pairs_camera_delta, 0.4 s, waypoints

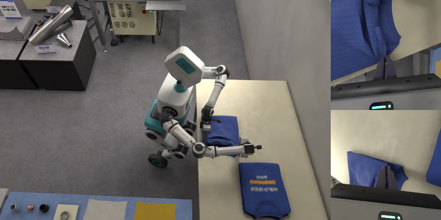R 522 258 1743, 5 8 100, -7 99 -8, 4. L 285 227 1769, 0 85 52, -11 52 -85, 6. Base. Camera 2446, -2 -56 -83

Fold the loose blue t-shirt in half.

R: position x=+0 y=+3 z=+5 rotation rx=+0.4 ry=-0.2 rz=+0.2 grip=+16 | L: position x=+0 y=+3 z=+5 grip=+14 | base forward=+0 left=+0 turn_left=+0.0
